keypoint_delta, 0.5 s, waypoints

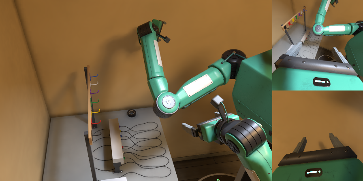R 136 671 1293, 41 44 80, -28 90 -34, 83. L 210 615 578, -26 56 78, 93 -6 36, 110. Camera 1329, 0 64 76, 100 0 0

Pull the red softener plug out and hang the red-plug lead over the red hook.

R457607474471353470524358578 L500500500500500501500500501
